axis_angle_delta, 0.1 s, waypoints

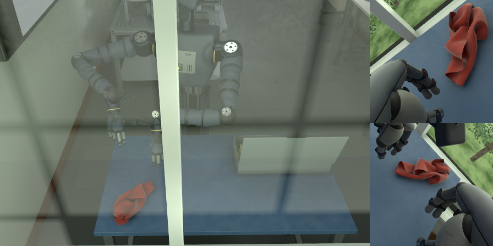R 472 -204 155, 0 0 -100, 88 48 0, 40, tips 15 19 124, 23 74 126, 6 74 125, -10 40 67, -21 39 59. L 514 -17 100, -3 -1 -100, -93 -36 3, 20, tips 15 -30 124, 24 -64 125, 6 -65 125, -10 -40 66, -21 -39 59. Base. Camera 1681 477 1272, -76 -23 -60, -28 96 -2

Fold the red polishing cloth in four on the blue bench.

right position: 0.4 -0.7 0.0; rotation: 0.12 -0.02 -0.99 0.8; gripper: 4.0; thumb: 0.0 0.0 0.0; index: 0.0 0.0 0.0; middle: 0.0 0.0 0.0; ring: 0.0 0.0 0.0; little: 0.0 0.0 -0.1
left position: 2.2 -0.4 -1.0; rotation: 0.00 0.00 1.00 8.3; gripper: 0.6; thumb: 0.1 -0.6 -0.2; index: -0.1 0.3 -0.1; middle: 0.0 0.3 -0.1; ring: 0.0 0.0 -0.2; little: -0.1 0.0 0.0
base: 0.0 0.0 0.0
